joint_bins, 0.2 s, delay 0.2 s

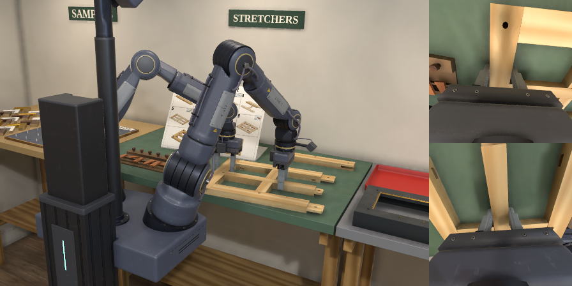R joints -12 14 -40 110 -12 51 64, 368 -382 16, -1 0 -100, -99 -12 1, 33. L joints -51 53 -3 81 -12 62 63, 385 -155 15, 0 1 -100, 12 -99 -1, 45. Torso joints 453. Base. Camera -885 -812 560, 84 46 -30, 49 -87 2

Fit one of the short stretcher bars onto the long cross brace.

128 128 128 128 128 128 128 117 128 128 128 128 128 128 128 141 128 128 128 128
